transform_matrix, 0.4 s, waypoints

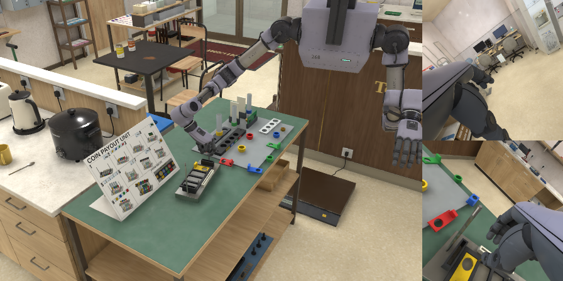R 352 -470 135, -1 2 -100, -7 100 2, 23, tips 15 28 124, 22 66 125, 5 66 125, -11 40 66, -27 38 59. L 470 294 367, 33 -4 -94, -94 -3 -33, 96, tips 15 12 123, 26 -105 124, 5 -106 125, -16 -106 122, -40 -102 103. Base. Camera 1667 139 1116, -77 -34 -53, -39 92 -3
right matrix: -0.998 -0.066 -0.010 0.352 -0.066 0.998 0.016 -0.470 0.009 0.016 -1.000 0.135; gripper: 0.023; thumb: 0.015 0.028 0.124; index: 0.022 0.066 0.125; middle: 0.005 0.066 0.125; ring: -0.011 0.040 0.066; little: -0.027 0.038 0.059
left matrix: 0.013 -0.942 0.335 0.470 -0.999 -0.026 -0.035 0.294 0.042 -0.334 -0.942 0.367; gripper: 0.096; thumb: 0.015 0.012 0.123; index: 0.026 -0.105 0.124; middle: 0.005 -0.106 0.125; ring: -0.016 -0.106 0.122; little: -0.040 -0.102 0.103
base: 0.000 0.000 0.000

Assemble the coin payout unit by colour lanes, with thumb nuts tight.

right matrix: -0.997 -0.077 0.000 0.352 -0.077 0.997 0.015 -0.448 -0.001 0.015 -1.000 0.146; index: 0.022 0.067 0.125
left matrix: 0.013 -0.942 0.335 0.470 -0.999 -0.026 -0.034 0.293 0.041 -0.335 -0.941 0.367
